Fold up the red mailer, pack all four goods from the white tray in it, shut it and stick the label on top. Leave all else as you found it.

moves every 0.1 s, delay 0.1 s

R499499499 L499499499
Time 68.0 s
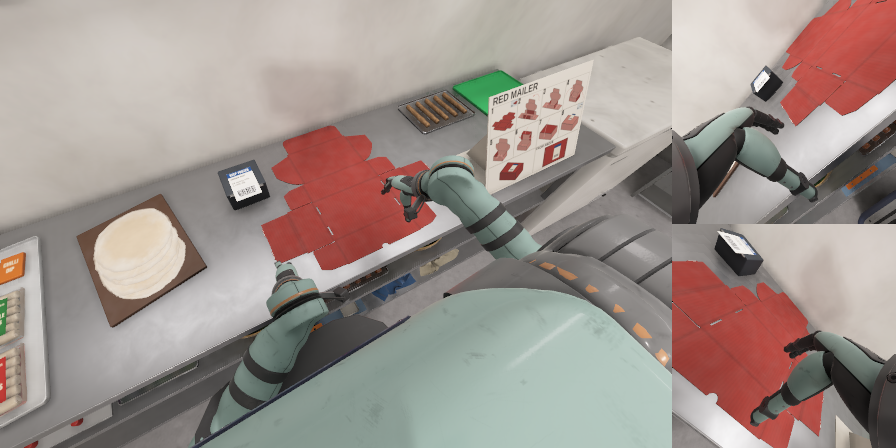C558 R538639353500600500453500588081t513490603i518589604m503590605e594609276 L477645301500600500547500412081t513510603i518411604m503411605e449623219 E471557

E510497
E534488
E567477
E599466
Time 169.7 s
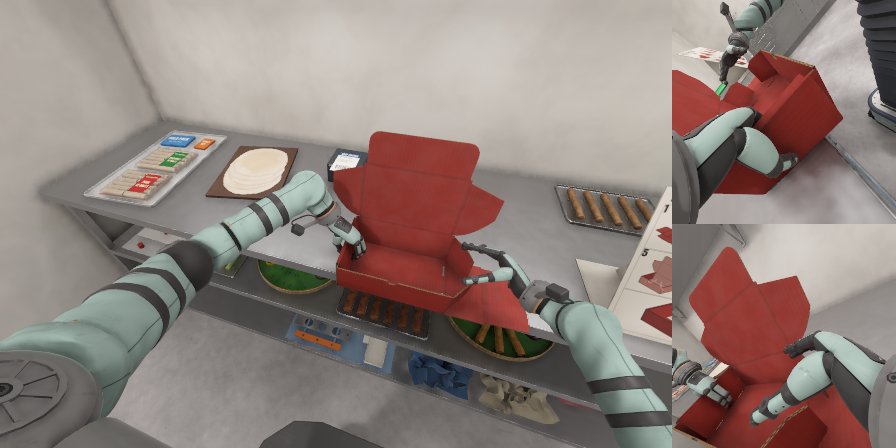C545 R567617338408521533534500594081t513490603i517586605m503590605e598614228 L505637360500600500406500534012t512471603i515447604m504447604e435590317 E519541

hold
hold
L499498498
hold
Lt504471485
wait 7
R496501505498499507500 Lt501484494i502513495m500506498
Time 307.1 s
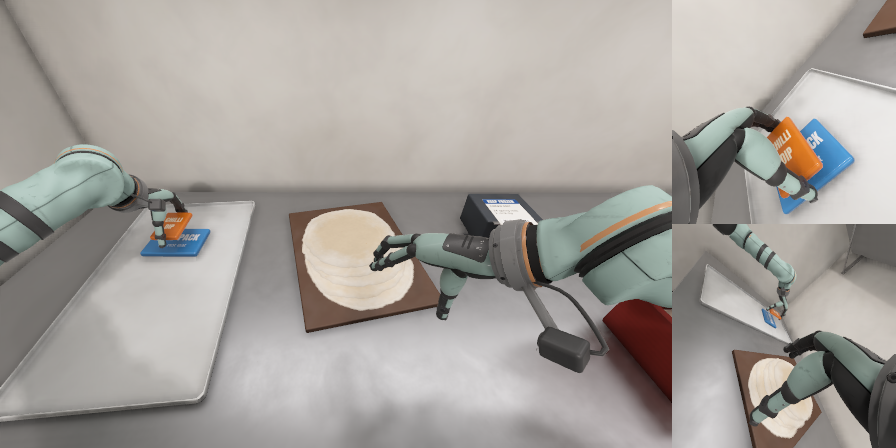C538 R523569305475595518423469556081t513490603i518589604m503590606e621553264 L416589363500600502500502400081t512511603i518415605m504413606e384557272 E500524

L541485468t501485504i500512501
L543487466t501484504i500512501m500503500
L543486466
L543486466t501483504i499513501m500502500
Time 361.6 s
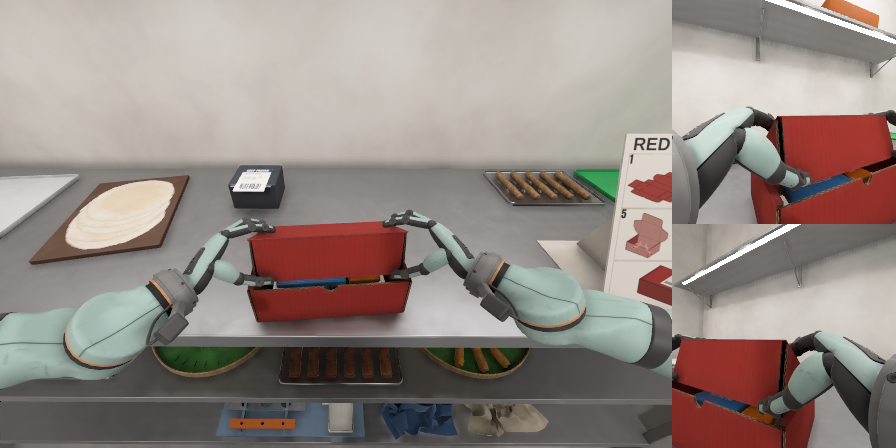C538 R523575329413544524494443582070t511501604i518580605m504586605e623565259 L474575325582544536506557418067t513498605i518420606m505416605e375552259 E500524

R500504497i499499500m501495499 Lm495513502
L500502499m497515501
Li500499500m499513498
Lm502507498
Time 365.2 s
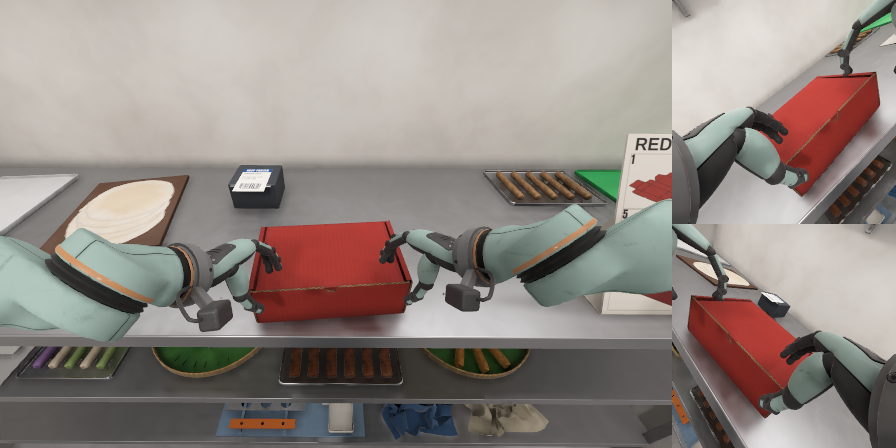C538 R524574318464593510469478593055t512506604i518574605m503573605e610511261 L474574315533593515482522404044t512489604i518432605m503434605e384524264 E500524

R527465521504507511500t501505500i500495500m500495500 L469465517505493489500t500497500i500505500m500504500
R530468526505508513500t500505500i500495500m500495500 L464469521506492489500t500497500i500504500
R523479520503506509500t500505500i500495500m500495500 L474479516505494492500t500499500i500501500m501500500
Rt500504500i500495500m500495500 L490491507t501488498i500508499m500503499
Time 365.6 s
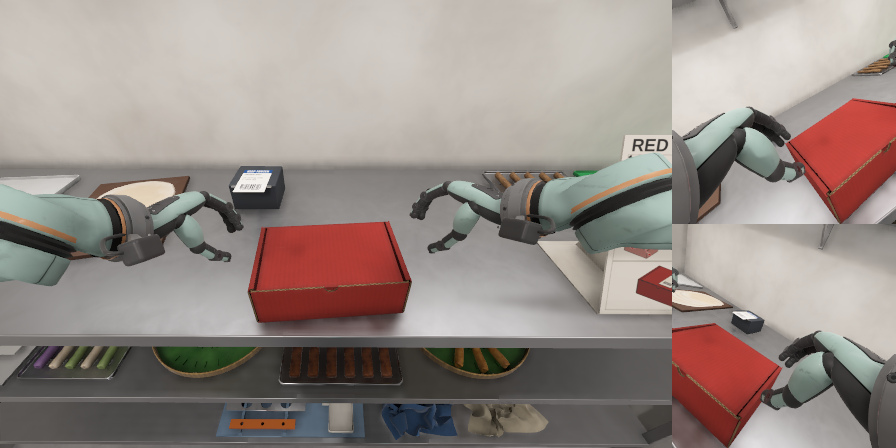C538 R535561328452585519483470594043t513512604i518568605m503567605e617514253 L461561323545586526496531405035t512485604i518438605m504438605e376525252 E500524

R502498501t500504500i500495500m500495500 L498498501t500498500i500501500m500501500
R500499499501500500500t500504500i500495500m500496500 Lt501492499i500506499m500504500
Rt500504500i500495500m500496500 Lt500504501i500497501m500499501
Ri500495500m500496500
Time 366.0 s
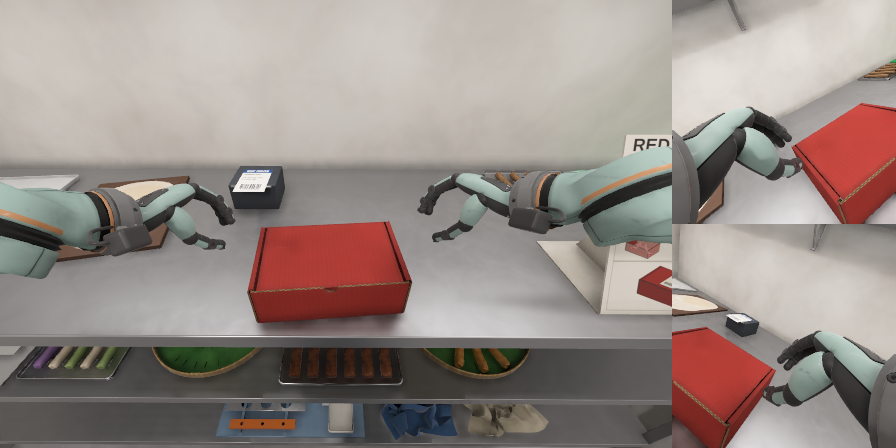C538 R536561329451585520483469594035t513515604i518563605m503563605e617514252 L461561323545585526496531405025t513479604i518442605m504440605e376525251 E500524

Rt500504500i500495500m500496500
Ri500495500m500496500
Rt500504500i500495500m500496500
Rt500504500i500495500m500496500
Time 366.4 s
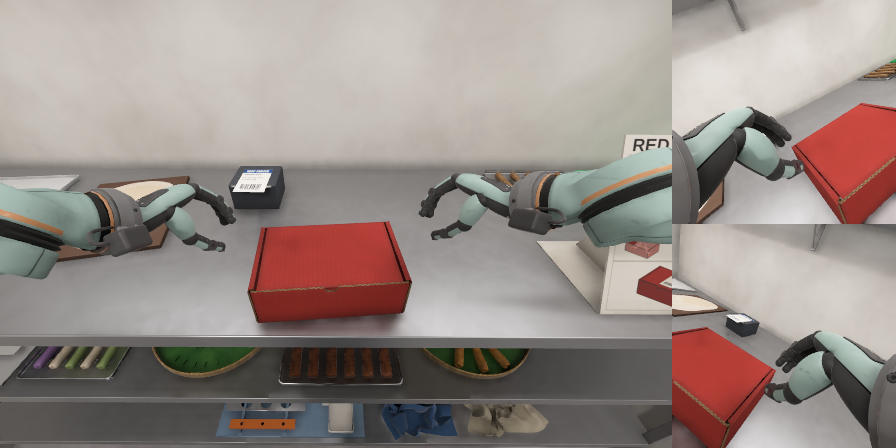C538 R536561329451585520483469594025t513520604i518556605m503557605e617514252 L461561323545585526496531405032t513482605i518439606m504438605e376525251 E500524

Rt500504500i500495500m500496500
Rt500504500i500495500m500496500
Rt500504500i500495500m500496500
Rt500504500i500495500m500496500
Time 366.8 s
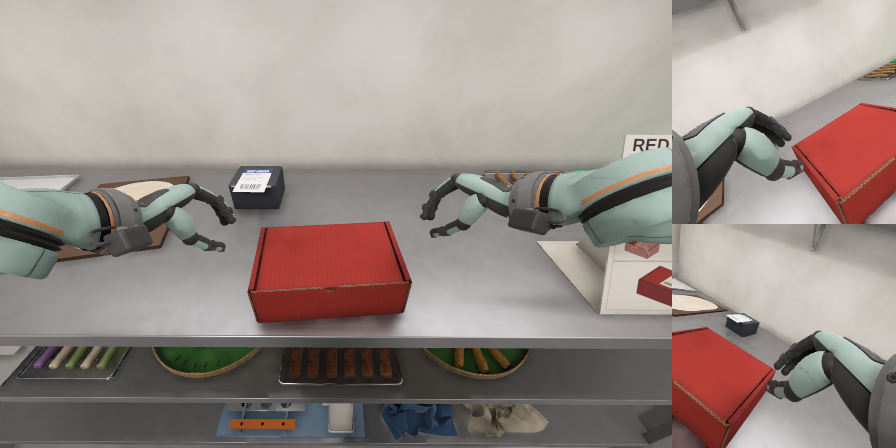C538 R536561329451585520483469594015t513524604i518550605m504553605e617514252 L461561323545585526496531405032t513483605i518439606m504438605e376525251 E500524

Rt500504500i500495500m500496500
Rt500504500i500495500m500496500
Rt500504500i500494500m500496500
Rt500504500m500496500
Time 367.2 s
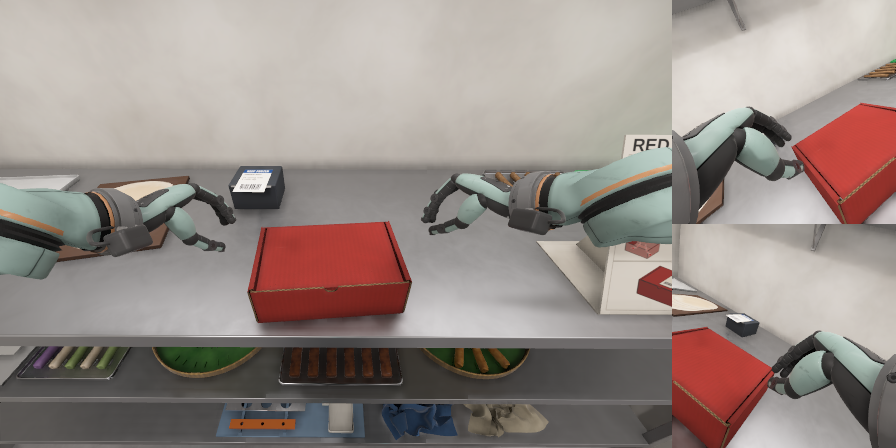C538 R536561329451585520483469594007t513528604i518546606m504549605e617514252 L461561323545585526496531405032t513483605i518439606m504438605e376525251 E500524

Rt500504500m500495500
Rt500504500m500495500 B504499500
Rt499505500 B515499500
Rt499505500 B529500500
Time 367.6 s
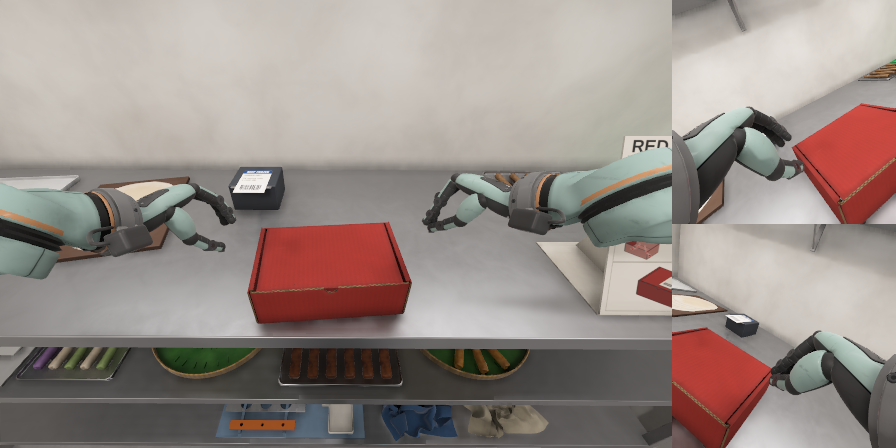C538 R536560329451585520483468593000t513532605i518542606m504543605e617515255 L461560324545585527496532405032t513483605i518439606m504438605e376526254 E500524

Rt500502500i500498500 B541500500
Rt501512495i499491496m500496498 B549500500
Rt502512495 B551500500
Rt501505498i499496499m500498500 B547500500
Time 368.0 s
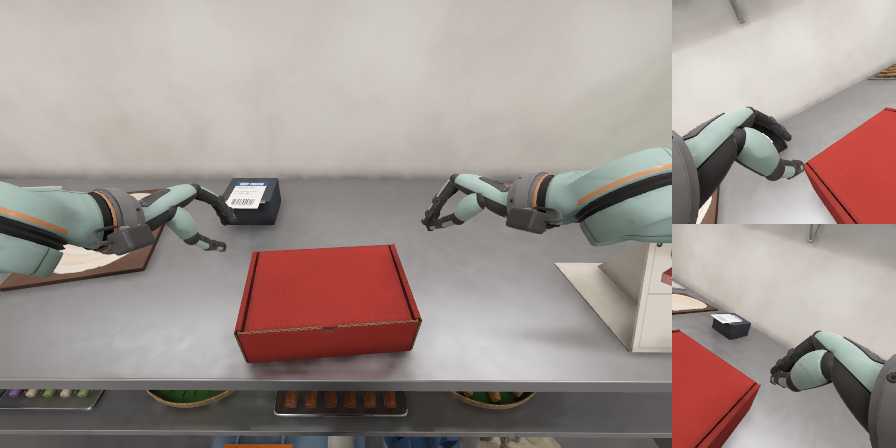C538 R536561329451585519483469594000t512535604i518541605m503541605e617514250 L461561324545585526496531405032t513483605i518439606m504438605e376525249 E500524

Rt501502499i499498499 B538500500
B526500500
Rm500499499 B512500500
Ri500498499
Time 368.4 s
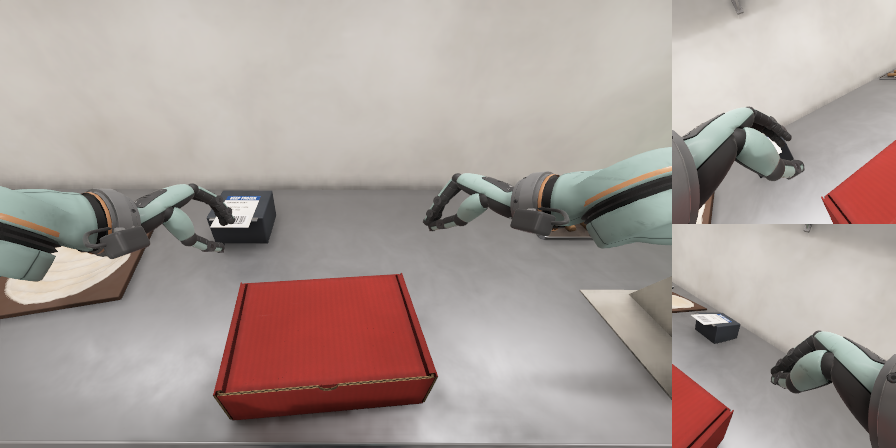C539 R536561327451585519483469594000t512534604i518542605m503541605e618514249 L461561322545585526496531405032t513483605i518439606m504438605e376525248 E500524

hold
hold
hold
hold
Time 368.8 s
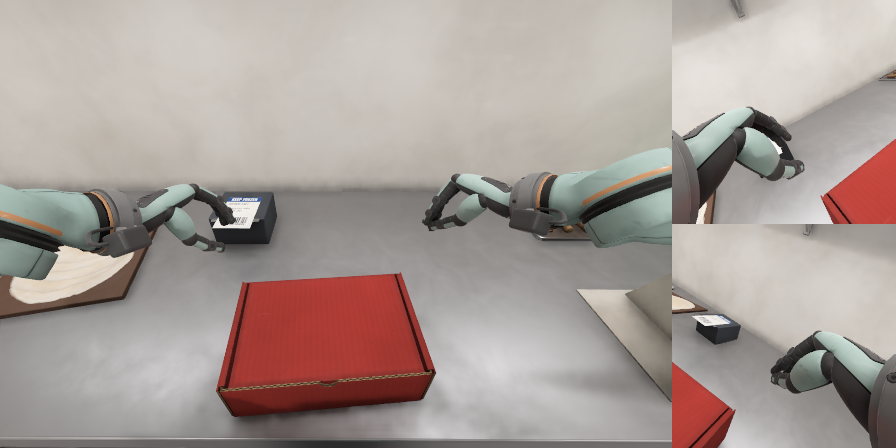C538 R536560329451585520483469593000t512535604i518542605m503541605e617515253 L461561324545585526496531405032t513483605i518439606m504438605e376525252 E500524

hold
hold
hold
hold
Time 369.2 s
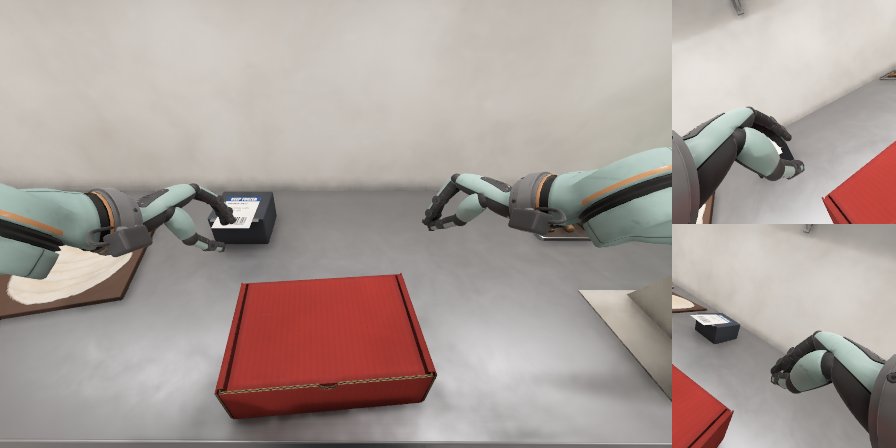C538 R536561328451585520483469593000t512535604i518542605m503541605e617514252 L461561323545585526496531405032t513483605i518439606m504438605e376525251 E500524

L490499515504499506500
L480500530507498512500
Ri499497499 L477500534508498514500
L477500534509498514500
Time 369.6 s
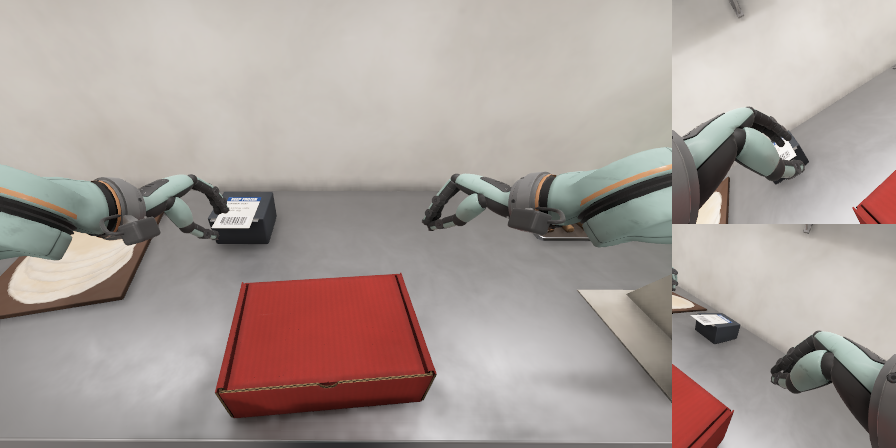C538 R536561329451585520483469594000t512535604i518542605m503541605e617514253 L455561332535588532494537407032t513483605i518439606m504438605e376526253 E500524

L476500534510498514500
L478500531509498513500
L487499519505499508500
L496498506
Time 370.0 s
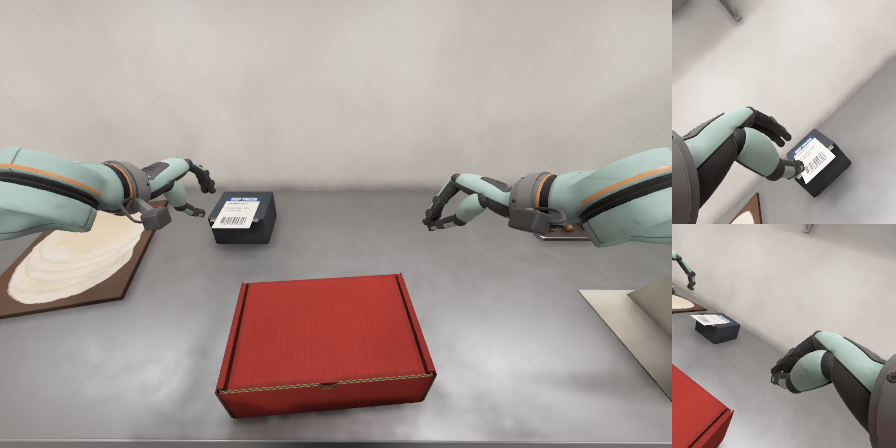C538 R536561328451585520483469594000t512535604i518542605m503541605e617514252 L445562347517588544488546412032t513483605i518439606m504438605e378527258 E500524

hold
hold
hold
hold
L499499500
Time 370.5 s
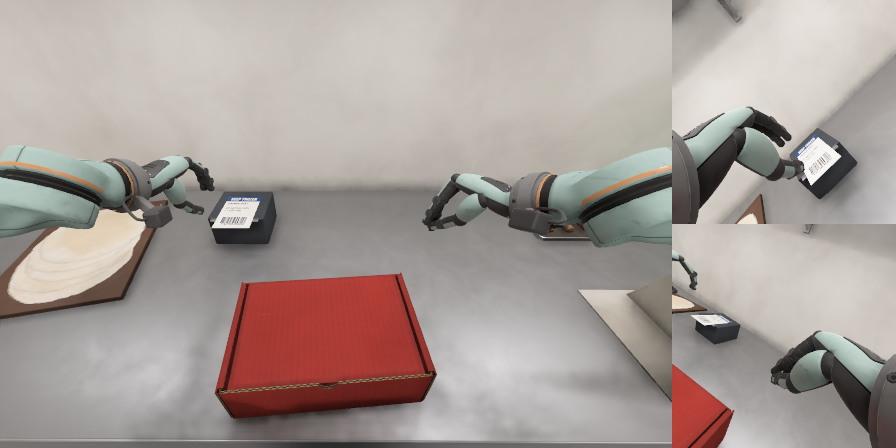C538 R536561328451585520483469593000t512535604i518542605m503541605e617514252 L444562347516588544488546412032t513483605i518439606m504438605e378528258 E500524

L499498500501500500500
hold
hold
Ri500498499
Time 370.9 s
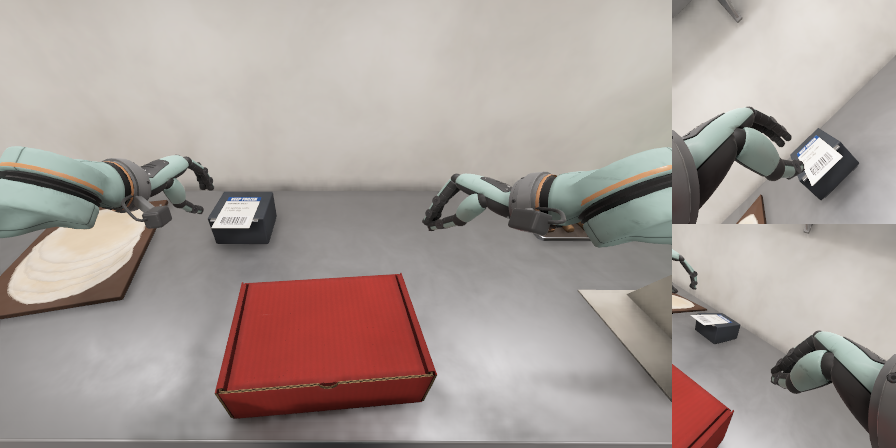C538 R536561328451585520483469594000t512535604i518542605m503541605e617514252 L444562348516588545488547413032t513483605i518439606m504438605e378528258 E500524

hold
L501507498506499500500
L503521496517499500500
L504529494524500500500e494531506
L506531494527500499500e498538510
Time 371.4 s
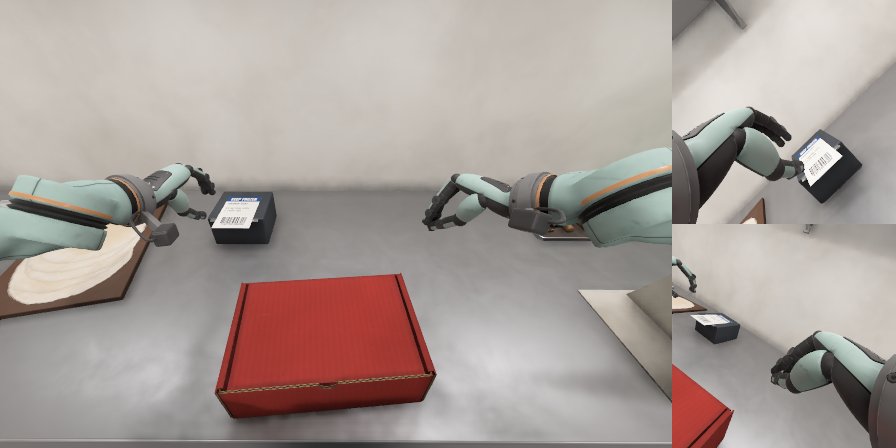C538 R536561328451585520483469594000t512535604i518542605m503541605e617515252 L444566348515582555488557419032t513483605i518439606m504438605e377532258 E500524

L507531496526500498500e501542514
L506530500523500498500e504543515
L504526506517500499500
L503520513
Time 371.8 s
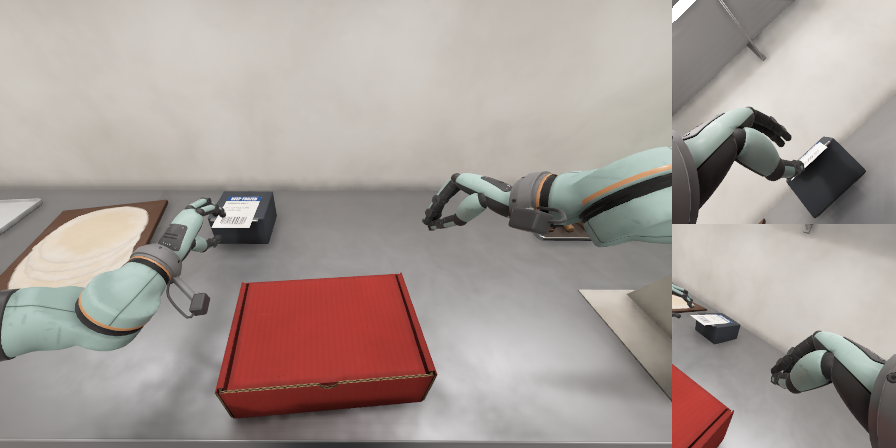C538 R536560328451585520483469594000t512535604i518542605m503541605e617514252 L447580348517554583490584447032t513483605i518439606m504438605e378552264 E500524

L501513517
L500505516
L500500514
L501499514
